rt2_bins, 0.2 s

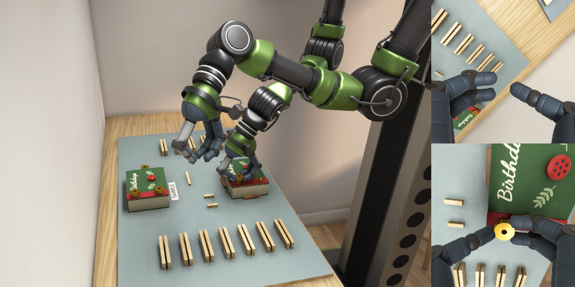R 454 30 890, 0 0 -100, -98 -21 0, 15, tips 0 -17 129, 12 16 130, -12 15 130. L 618 267 1112, 12 18 -98, 75 63 21, 16, tips 0 17 129, 12 -16 131, -12 -16 131. Base. Camera 726 867 1484, -21 -85 -48, -97 23 1

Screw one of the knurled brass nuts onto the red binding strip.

0 128 128 124 128 128 128 254 128 128 128 128 128 128 128 128 128 128 128 128 128 128 128 224 128 128 128 128 128 128 128 128 128 128 128 128
